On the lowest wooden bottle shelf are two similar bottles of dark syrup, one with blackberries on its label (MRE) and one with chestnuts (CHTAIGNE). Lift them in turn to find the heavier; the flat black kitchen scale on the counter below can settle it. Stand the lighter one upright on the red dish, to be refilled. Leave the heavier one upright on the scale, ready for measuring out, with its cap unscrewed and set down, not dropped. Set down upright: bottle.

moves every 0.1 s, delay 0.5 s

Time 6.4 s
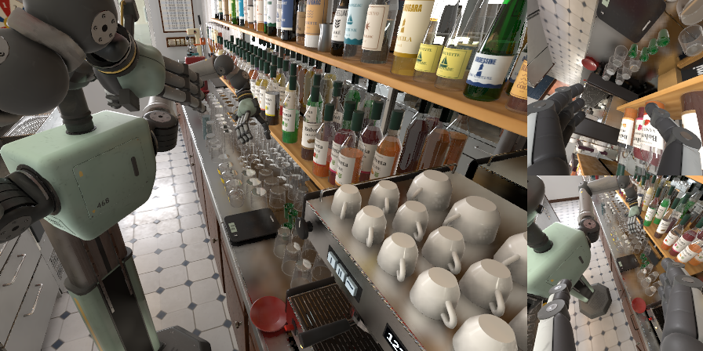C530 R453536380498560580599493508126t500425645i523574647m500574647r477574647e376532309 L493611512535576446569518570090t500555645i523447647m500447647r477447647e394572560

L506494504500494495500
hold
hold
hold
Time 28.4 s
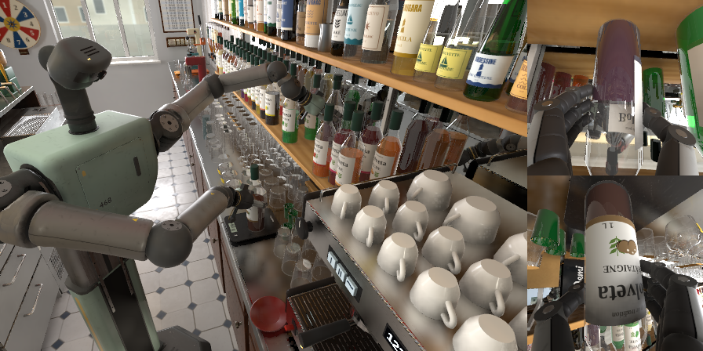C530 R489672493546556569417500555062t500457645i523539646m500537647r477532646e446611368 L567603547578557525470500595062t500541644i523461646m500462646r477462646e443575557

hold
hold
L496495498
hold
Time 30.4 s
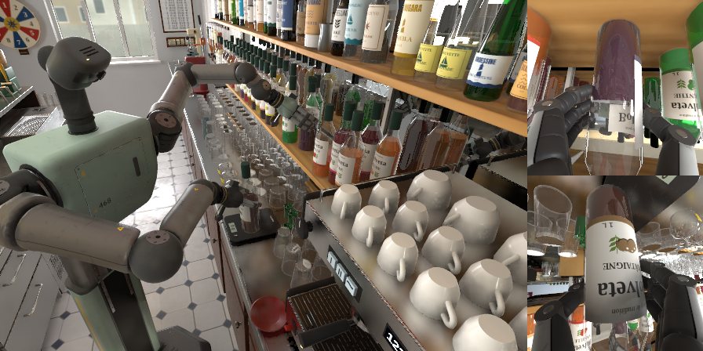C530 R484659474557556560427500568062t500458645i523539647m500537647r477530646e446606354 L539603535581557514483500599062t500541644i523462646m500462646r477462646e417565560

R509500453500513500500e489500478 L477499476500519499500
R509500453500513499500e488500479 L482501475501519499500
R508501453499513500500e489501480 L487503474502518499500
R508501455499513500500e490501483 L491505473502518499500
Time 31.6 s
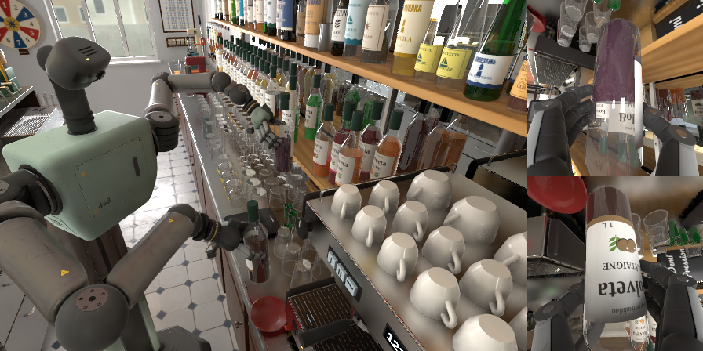C530 R495660416580556523473500596062t500458645i523539647m500537647r477530646e432605321 L514609501568558454559494580062t500541644i523462646m500462646r477462646e392575560

R504510482e495498494 L493511470506517499500
R502510487 L492513469506517499500
R500507491 L492513468507517499500
R499503494 L492513469507516499500
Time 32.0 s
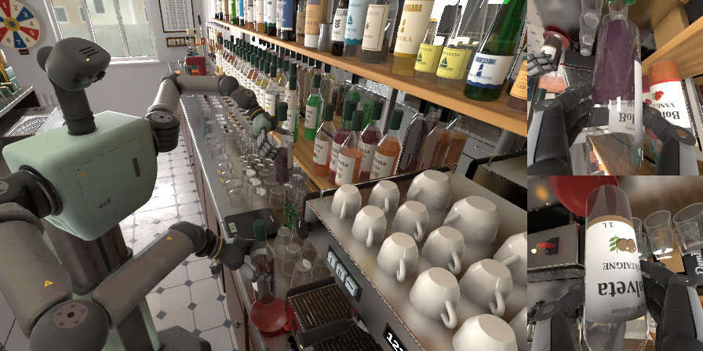C530 R500665401582556512485499599062t500458645i523539647m500537647r477530646e427605315 L513613489554559440579490561062t500541644i523462646m500462646r477462646e401575562

R498500497 L492513469507516499500
R497498499 L491513468507517499500
L492513468508517499500
L492513469508516499500
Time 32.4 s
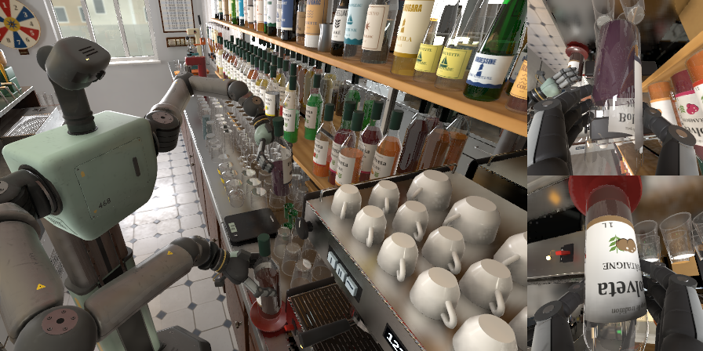C530 R503670394582556509489500599062t500458645i523539647m500537647r477530646e424605311 L511620475538564434591485538062t500541644i523462646m500462646r477462646e414575563

L492512470507515499500
L492511472506514499500
L493507479505511499500
L495503486503508499500
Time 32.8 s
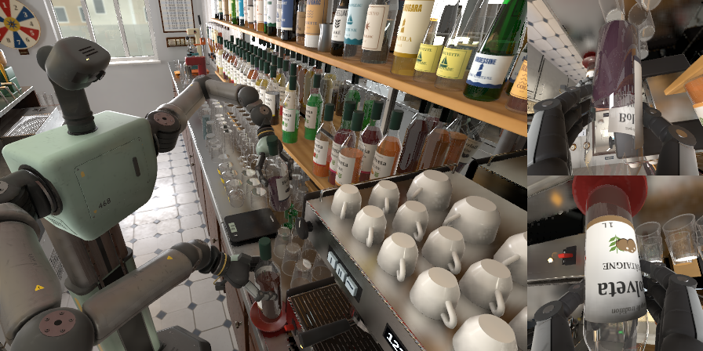C530 R503671393582556509489500599062t500458645i523539647m500537647r477530646e423605311 L508628461521571433598482512062t500541644i523462646m500462646r477462646e432578561

L496499494502504499500
hold
hold
hold
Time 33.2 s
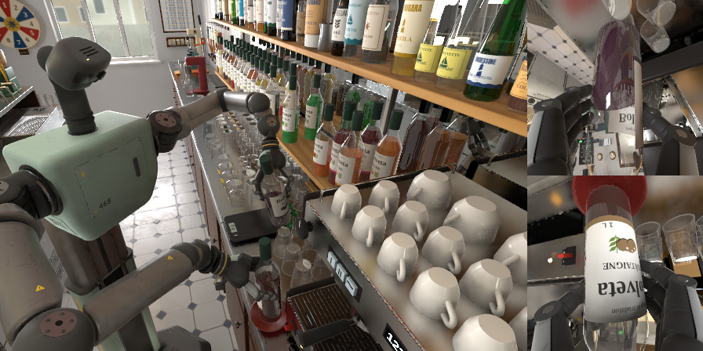C530 R503671393582556509489500599062t500458645i523539647m500537647r477530646e423605311 L506635448507578437597481488062t500541644i523462646m500462646r477462646e453588554

hold
hold
L498497500
L498498500
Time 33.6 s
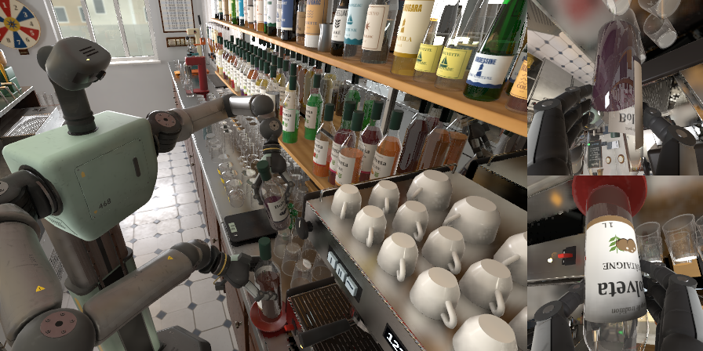C530 R503671393582556509489500599062t500458645i523539647m500537647r477530646e423605311 L506636446504579439597481482062t500541644i523462646m500462646r477462646e460593550

hold
hold
hold
R498498500
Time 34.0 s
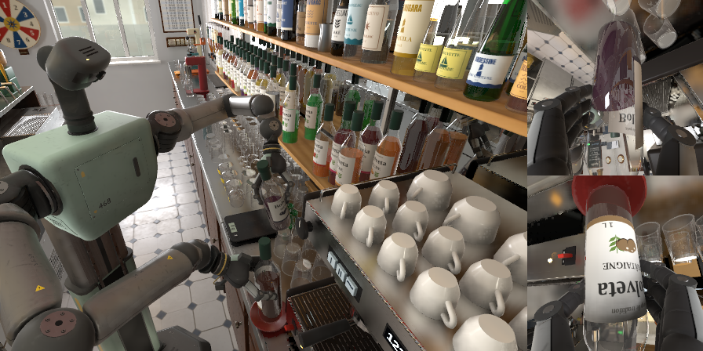C530 R503671393582556509489500599062t500458645i523539647m500537647r477530646e423605311 L506636446504579439597481483062t500541644i523462646m500462646r477462646e460593550

R499500500500500501500
R500502500
R500502500500500501500
R500502500499500502500
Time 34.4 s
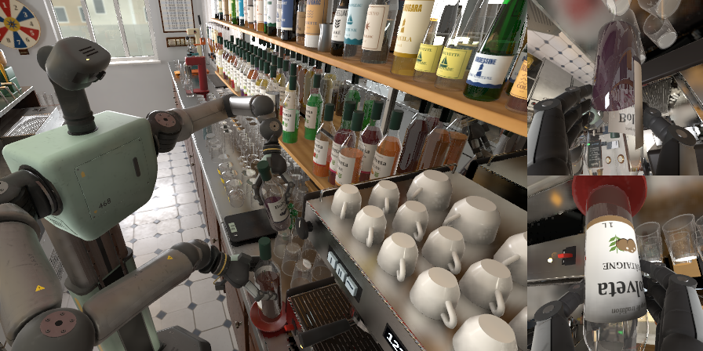C530 R503671393582556509489500599062t500458645i523539647m500537647r477530646e423605311 L506636446505579439597481483062t500541644i523462646m500462646r477462646e460593550

R499502499
R498502499
R497503499
R497497499
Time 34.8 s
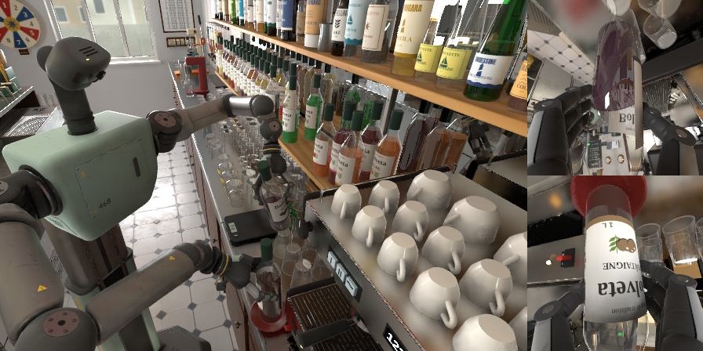C530 R504673393582557509488500599062t500458645i523539647m500537647r477530646e424605311 L506636446505579439597481483062t500541644i523462646m500462646r477462646e460593550

hold
hold
hold
hold
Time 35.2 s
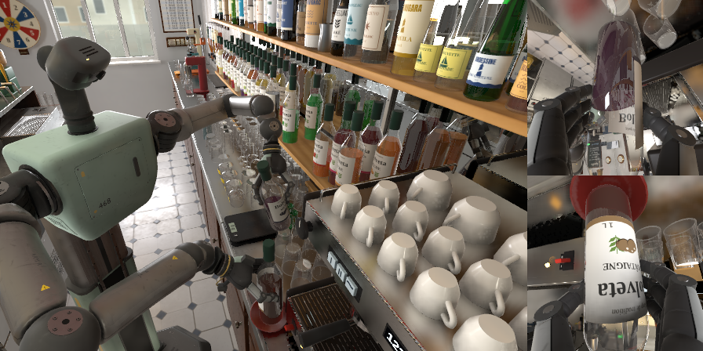C530 R505674393581558509488501599062t500458645i523539647m500537647r477530646e424606312 L506636446505579439597481483062t500541644i523462646m500462646r477462646e460593550

hold
R497497500
hold
hold
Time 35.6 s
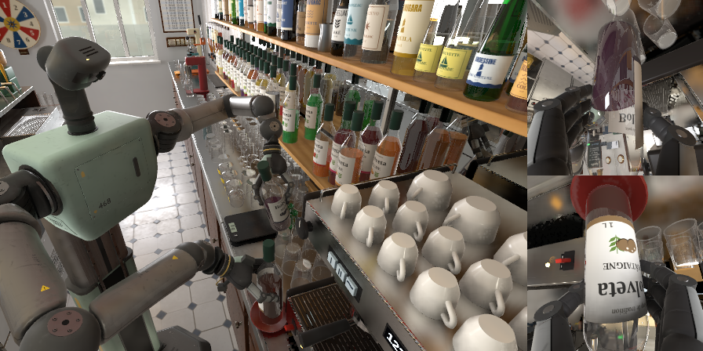C530 R505674393581559509488501599062t500458645i523540647m500537647r477530646e424606312 L506636446504579439597481483062t500541644i523462646m500462646r477462646e460593550

hold
R497497499
R498499499t500518497i500488498m500488498r500493498
Rt500499500i500499500m500499500r500499500
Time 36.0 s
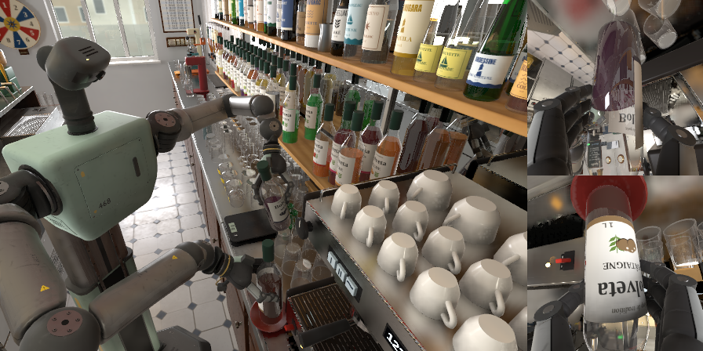C530 R504674393581559509488501599062t500458645i523540647m500537647r477530646e424606312 L506636446505579439597481483062t500541644i523462646m500462646r477462646e460593550

Ri500501500m500501500r500501500
hold
Rt500501500i500501500m500501500r500501500
R498499499t500499500r500501500
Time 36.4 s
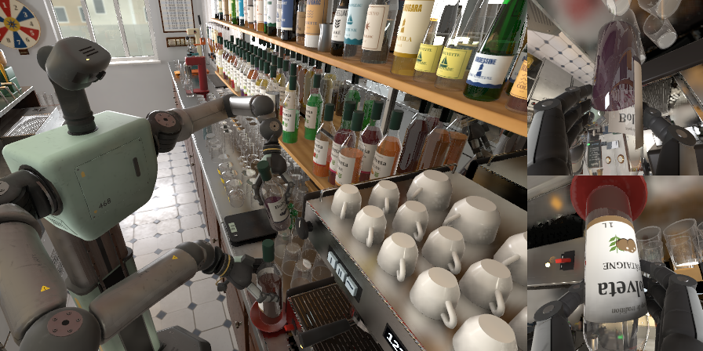C530 R504674393581559509488501599062t500458645i523540647m500537647r477530646e424606312 L506636446505579439597481483062t500541644i523462646m500462646r477462646e460593550

Rt500495500i500504500m500505500r500505500
Rt500492500i500508500m500510500r500513500
Rt500490500i500512499m500514499r500522499
Rt500491500r500518499
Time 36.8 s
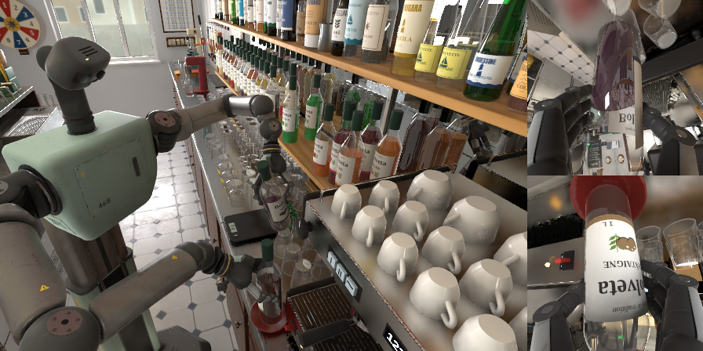C530 R504674393581558509488501599066t500456645i523542647m500539647r477532647e424606312 L506636446505579439597481483062t500541644i523462646m500462646r477462646e460593550

Rt500495500i500505500m500505500r500510500
Rt500498500i500501500r500502500
Ri500499500
hold
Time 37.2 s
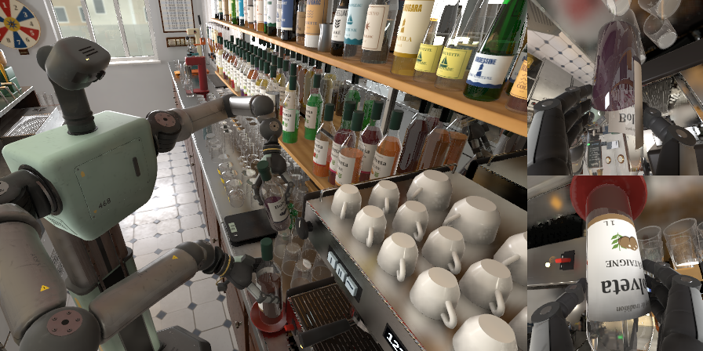C530 R505674393581559509489501599077t500451645i523547647m500546647r477540647e424606312 L506636446505579439597481483062t500541644i523462646m500462646r477462646e460593550

R489497498
R474493497
R464490496
R462489496
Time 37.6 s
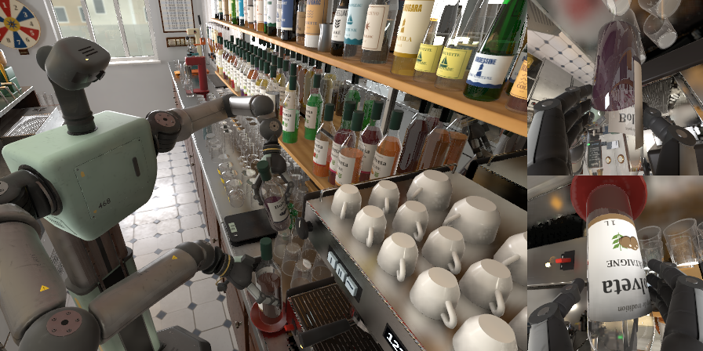C530 R505674393581559509488501599091t500445645i523554646m500554647r477554647e424606312 L506636446505579439597481483062t500541644i523462646m500462646r477462646e460593550

R469491497e491499492
R478494498
R487496499
R494498499
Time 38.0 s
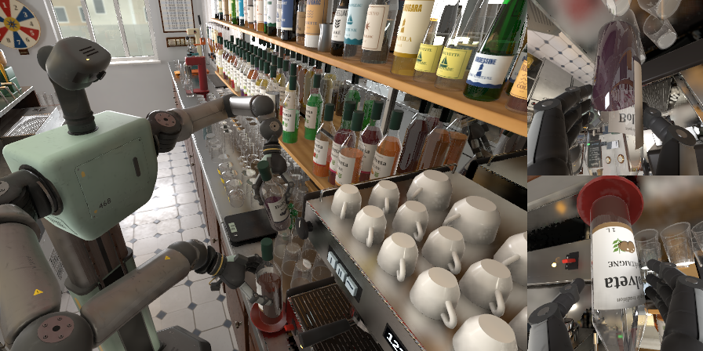C530 R500673393581559509488501599090t500445645i523553646m500553647r477553646e422606310 L506636446504579439597481483062t500541644i523462646m500462646r477462646e460593550

hold
hold
hold
hold
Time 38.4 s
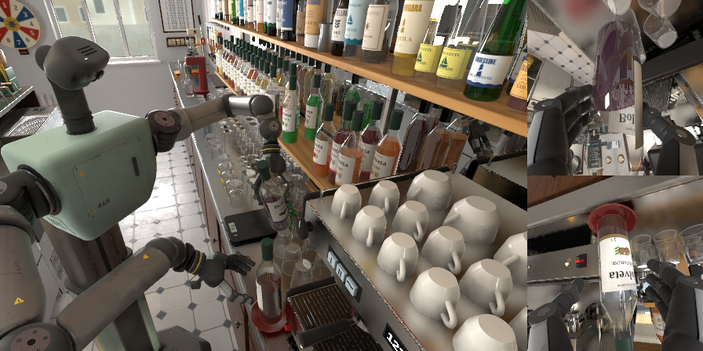C530 R486669391581558509488501599090t500445645i523553646m500553647r477553646e418606306 L506636446505579439597481483062t500541644i523462646m500462646r477462646e460593550

R492494504503500504500t500502500i500497500m500499500r500498500e505502504
R486488507507500509500t500505500i500494500m500495500r500494500e508500508
R484480507510502516500t500508500i500491500m500492500r500491500e516482510
R483473506513504522500t500511500i500489500m500489500r500489500e515464508
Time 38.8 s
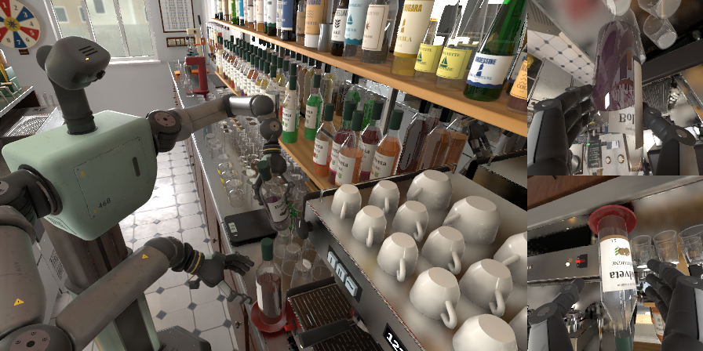C530 R486669391581559509488501599090t500445645i523553646m500553647r477553646e417607305 L506636446505579439597481483062t500541644i523462646m500462646r477462646e460593550

R488468504514506526500i500489500m500489500r500489500e509454503
R496465502514507527500t500507500i500495500m500495500r500495500e504448503
R502459503513508528500t500506500i500495500m500495500r500495500e503445506
R504455505512508528500t500496500i500499500m500499500r500499500e504447512
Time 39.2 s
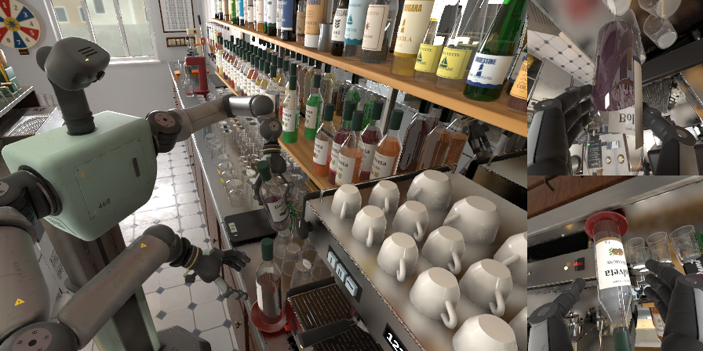C530 R482666393575565514488493599086t500448645i523550646m500551647r477550646e419607307 L506636446505579439597481483062t500541644i523462646m500462646r477462646e460593550

R506450508510510523500t500508499i500492499m500491499r500492499e504448517
R506447510508513517500t500502500i500499500m500498500r500499500e502450520
R507444511507516512500t500506500i500498500m500498500r500498500e501456521
R507445512506518507500t500501500i500502500m500502500r500502500e498458522
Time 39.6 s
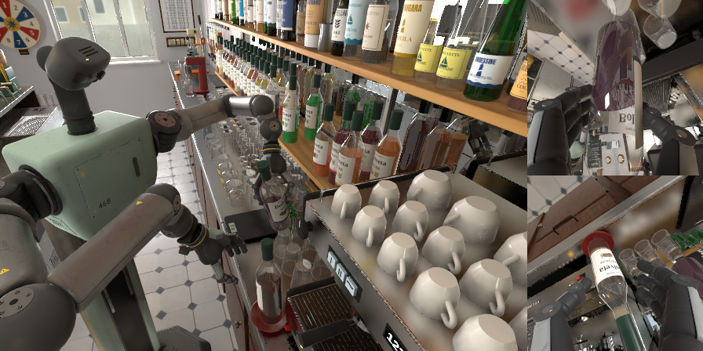C530 R479653395548585522505472596066t500457645i523540646m500541647r477540646e422589309 L506636446505579439597481483062t500541644i523462646m500462646r477462646e460593550

R508444514505519506500i500501500m500501500r500501500e498460524
R509445515505519506500e496460528
R511447517505519505500e497465531
R512448519505520505500e496466535
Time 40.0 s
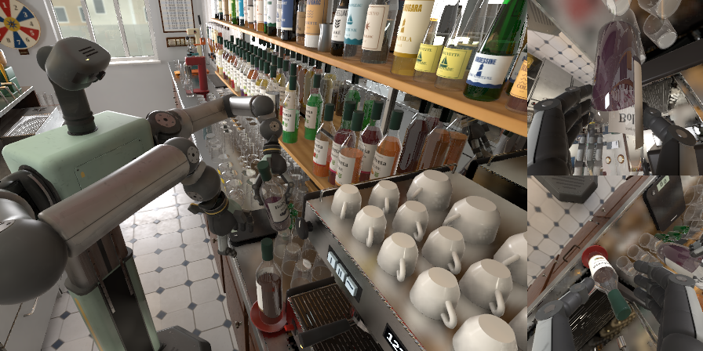C530 R481635398525593528528466590058t500460645i523535646m500535646r477535646e423566315 L506636446504579439597481483062t500541644i523462646m500462646r477462646e460593550

R513449523506523507500e498467541
R514451526507525508500e498469547
R513465533508528508500e505482548
R510480540508532509500e509491547
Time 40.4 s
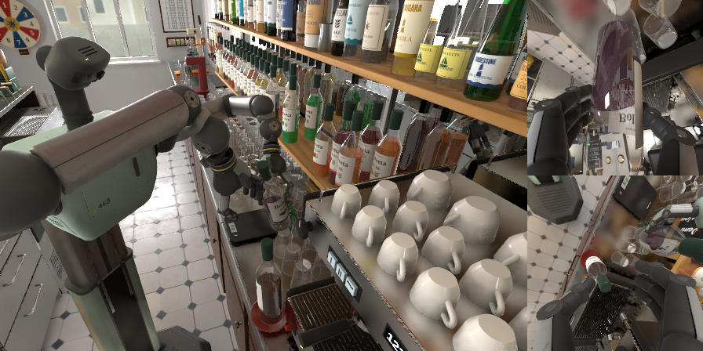C530 R486608405523593528558463573058t500461645i523536646m500537646r477536646e422548326 L506636446505579439597481483062t500541644i523462646m500462646r477462646e460593550

R502494537507526507500e509497535
R493504529505517504500e507502518
R491506515503508502500e506504506
R494502503e504502503
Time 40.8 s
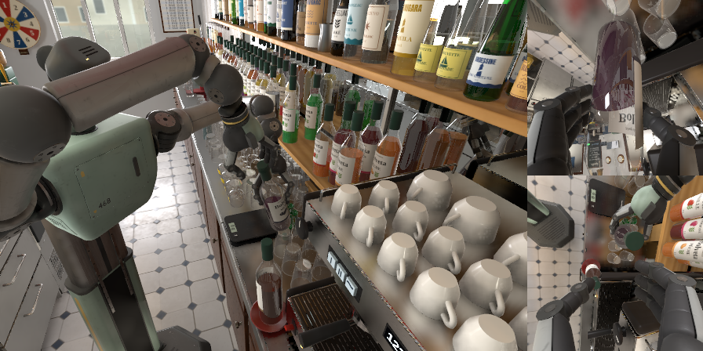C530 R492589414523593529581466548058t500461645i523536646m500537646r477536646e420533343 L506636446505579439597481483062t500541644i523462646m500462646r477462646e460593550

R496499498e502501503
Re502502503
hold
R498500501
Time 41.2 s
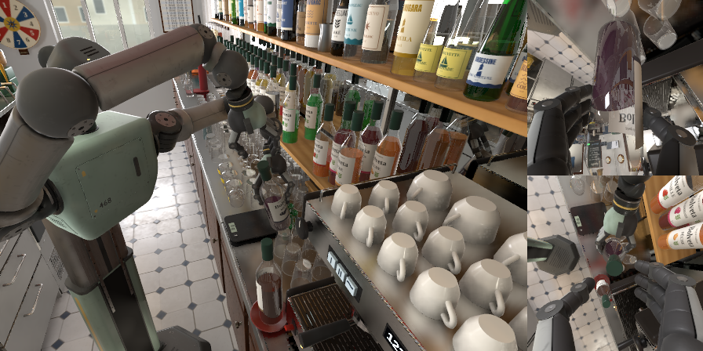C530 R494585430523593528595473512058t500461645i523536646m500537646r477536646e422531357 L506637446504579439597481483062t500541644i523461646m500462646r477462646e460593549

R499506500501505501500
R501514499502510503500
R502518500503510503500
R502517501502508502500
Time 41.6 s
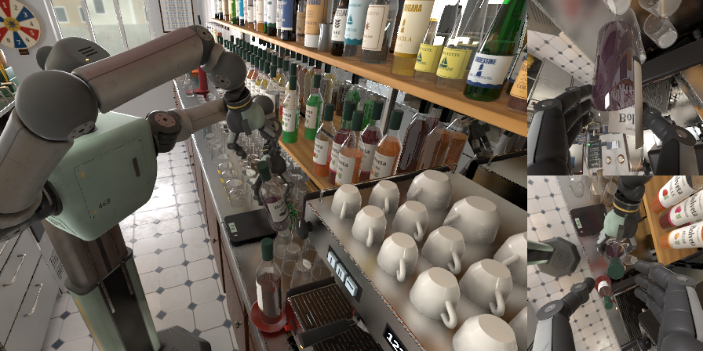C530 R493586431523593529596473509058t500461645i523536646m500537646r477536646e423532357 L506636446505579439597481483062t500541644i523462647m500462646r477462646e461593549

R502515501501505501500
R501512503501502500500
R499509503501501500500
R498506502
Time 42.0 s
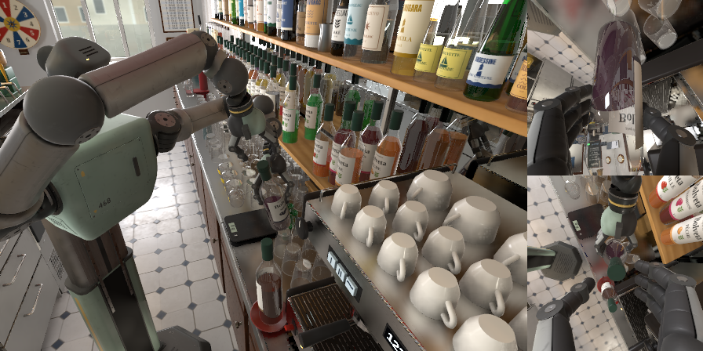C530 R494590432523593528597476500058t500461645i523536646m500537646r477536646e424534357 L506636446505579439597481483062t500541644i523462646m500462646r477462646e460593550

hold
hold
Rt500501500i500499500m500499500r500499500
R498499499t500504500i500496500m500496500r500496500
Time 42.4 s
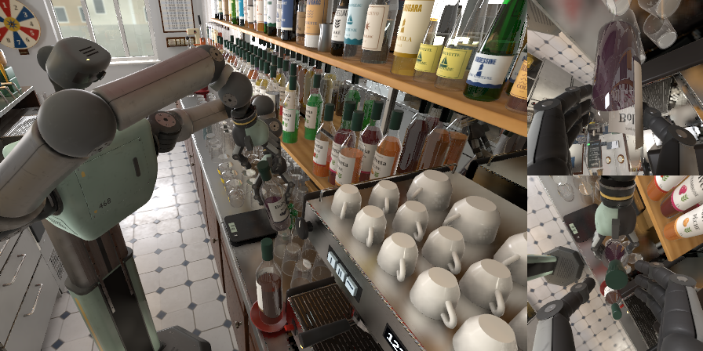C530 R496597433523593529597478493058t500461645i523536646m500537646r477536646e428538356 L506636446505579439597481483062t500541644i523462646m500462646r477462646e460593550

Rt500505500m500495500r500495500
Rt500505500i500495500m500495500
Rt500505500i500496500m500495500r500495500
Rt500505500i500496500m500495500r500496500
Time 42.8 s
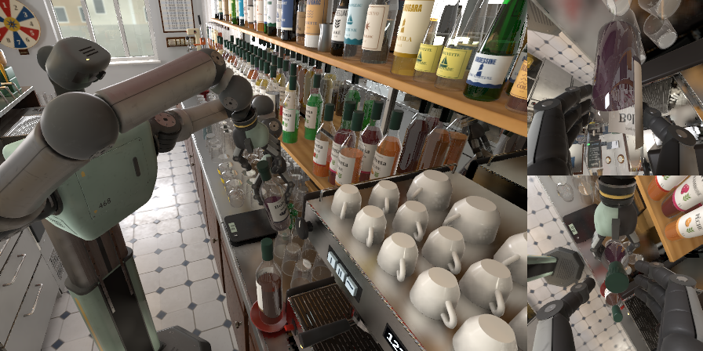C530 R496598433523593529597478493058t500461645i523536646m500537646r477536646e429539356 L506636446505579439597481483062t500541644i523462646m500462646r477462646e460593550

Rt500505500i500496500m500495500r500495500
R497499499t500505500i500496500m500495500r500496500
Rt500505500i500496500m500495500r500496500
Rt500505500i500496500m500495500r500496500
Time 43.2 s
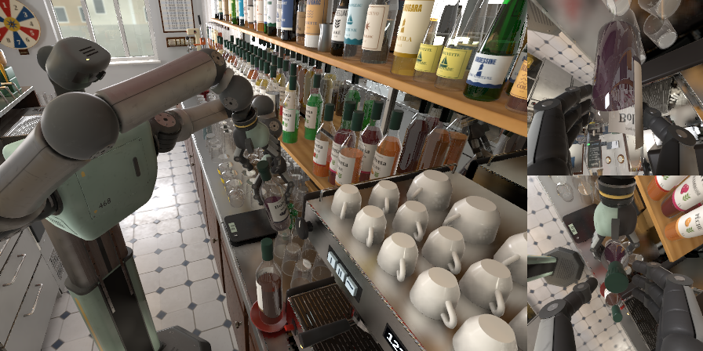C530 R497598433523593529597478493049t500465645i523532646m500532647r477532646e429539356 L506636446505579439597481483062t500541644i523462646m500462646r477462646e460593550

Rt500505500i500496500m500499500r500496500
Rt500505500i500496500m500501500r500496500
Rt500505500i500496500r500496500
Rt500505500i500496500r500496500
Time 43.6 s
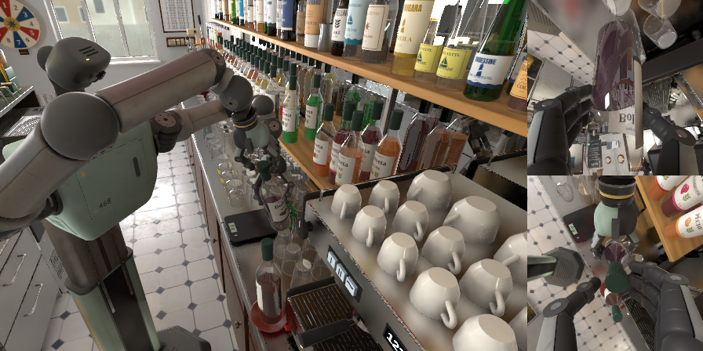C530 R497598433524593529597478493039t500470645i523528646m500527647r477527646e429539356 L506636446505579439597481483062t500541644i523462646m500462646r477462646e460593550

Rt500499500i500496500r500496500
Rt500499500i500496501r500496501
Ri500496501r500496501
Ri500496500r500495500
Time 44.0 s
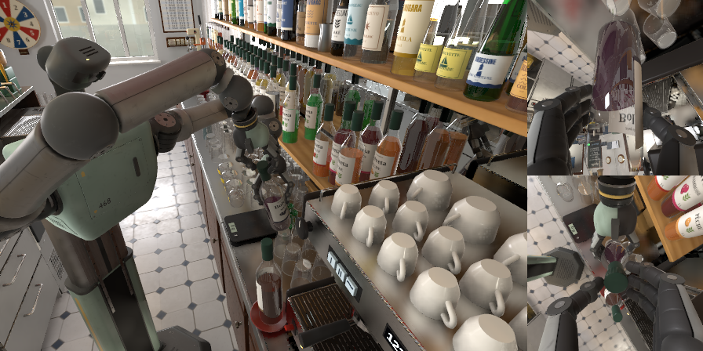C530 R497598433524593529597478493033t500476645i523523646m500526647r477523646e429539356 L506636446505579439597481483062t500541644i523462646m500462646r477462646e460593550

Ri500494500r500494500
Ri500494500r500494500
Ri500495500r500494500
Ri500494500r500494500
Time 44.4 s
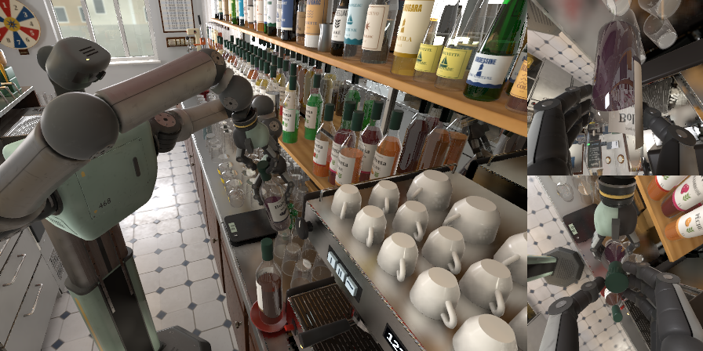C530 R497598433523593529597478493033t500476645i523519646m500527647r477519646e429539356 L506636446505579439597481483062t500541644i523462646m500462646r477462646e460593550

Ri500494500r500494500
Ri500494500r500494500
Rt500503499i500498499m500498500r500497499
Rt500516495i500492496m500491498r500492496
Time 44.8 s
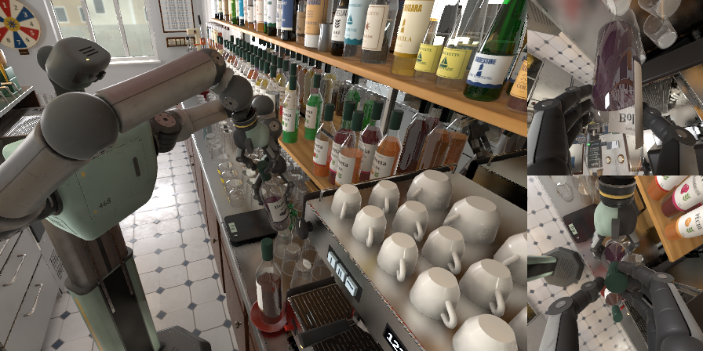C530 R497598433523593529597478493033t500476645i523513647m500527647r477512647e429539356 L506636446505579439597481483062t500541644i523462646m500462646r477462646e460593549

Rt500528488i500486493m500485496r500486493
Rt500532484i500483491m500482494r500484491
Ri500485492m500481493r500487493
Rt500529485i500488494m500476492r500491496
